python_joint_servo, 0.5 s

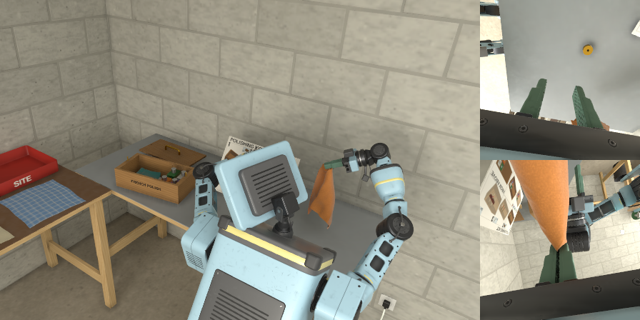R joints 140 14 -68 50 144 -86 -54, 559 13 393, -26 87 -42, -96 -29 0, 2. L joints 137 43 -77 108 113 -95 -20, 462 145 188, 0 -24 -97, 100 -1 0, 41. Torso joints 333. Base. Camera -804 -371 1137, 76 44 -48, 53 -85 6
right.servo_j([2.438, 0.249, -1.188, 0.872, 2.522, -1.507, -0.935])
right.gripper.move(0.002)
left.servo_j([2.385, 0.743, -1.350, 1.877, 1.968, -1.651, -0.357])
left.gripper.move(0.041)
torso.move(0.333)
base.move(0.000, 0.000, 0.000)

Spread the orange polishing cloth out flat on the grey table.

right.servo_j([2.438, 0.385, -1.198, 1.050, 2.465, -1.367, -0.805])
right.gripper.move(0.000)
left.servo_j([2.358, 0.758, -1.326, 1.918, 1.912, -1.523, -0.247])
left.gripper.move(0.038)
base.move(0.000, 0.000, -0.001)
